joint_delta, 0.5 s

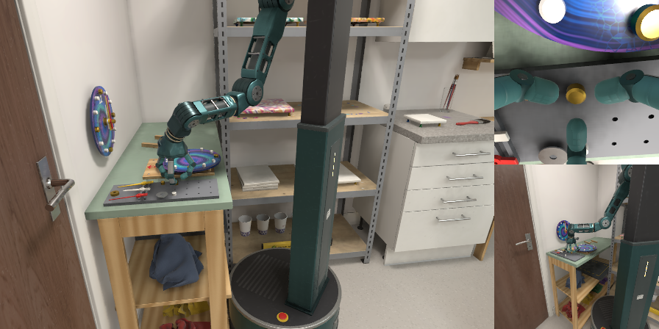R joints -77 19 70 -39 -79 -102, 243 401 882, 0 0 -100, -100 -5 0, 35, tips 0 -25 137, 22 13 137, -22 13 136. Torso joints 826. Base. Camera -448 1109 1330, 47 -80 -38, -86 -50 0

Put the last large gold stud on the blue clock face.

R502506466498524516490t500505500i495497500m504498500 B500500500
